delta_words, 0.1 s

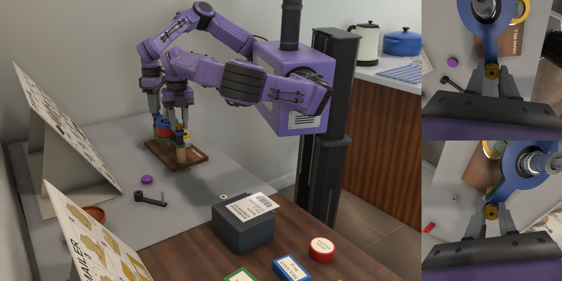R -214 461 1220, 0 100 0, -19 0 -98, 27. L -112 461 1058, -1 100 1, 96 0 29, 29. Base. Camera 613, -1 44 90, 100 2 0

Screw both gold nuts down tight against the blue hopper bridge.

R right 1 tipaway 0 close 10 L up 1 tipaway 0 close 29
